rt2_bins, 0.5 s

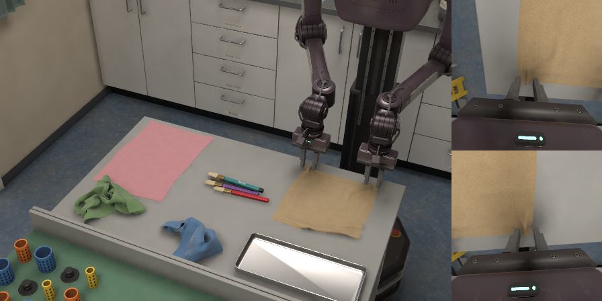R 347 -101 864, 3 0 -100, -1 -100 0, 28. L 347 106 864, 4 0 -100, 0 -100 0, 26. Base. Camera 1768 272 2069, -71 -33 -62, -42 91 -1

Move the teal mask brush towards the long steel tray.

0 132 120 164 126 126 172 183 128 131 162 130 124 128 186 128 128 128
